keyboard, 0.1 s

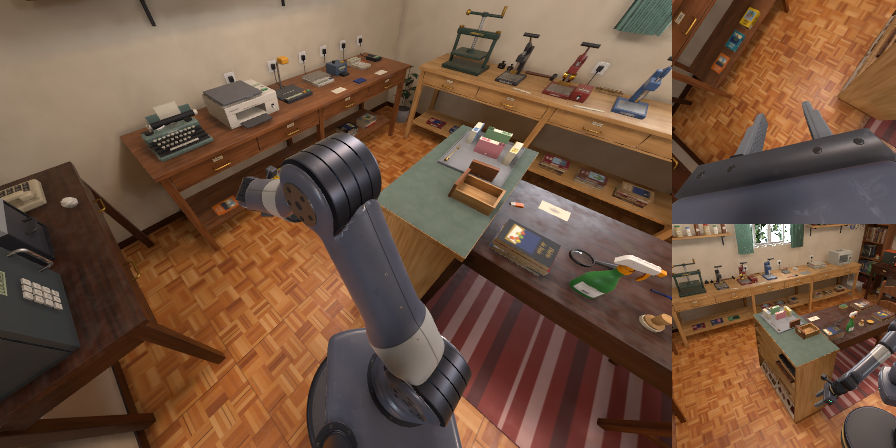R -210 561 526, -5 81 58, 100 2 7, 52. Base. Head 1 51. Camera 1598, 0 78 62, 100 0 0

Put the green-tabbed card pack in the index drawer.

> d1 B 23 24 -0.9
